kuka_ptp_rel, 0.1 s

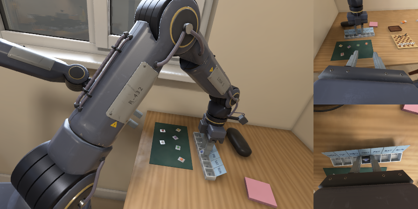R joints 36 22 -28 87 1 55 34, 285 -607 32, 0 0 -100, -99 10 0, 30. L joints -22 65 46 88 -7 19 -61, 305 -345 135, -22 -84 -49, -95 30 -9, 45. Torso joints 416. Camera -161 -328 452, 87 -15 -48, -10 -99 12

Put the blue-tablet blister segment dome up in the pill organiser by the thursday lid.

R: GRIP(36.7)
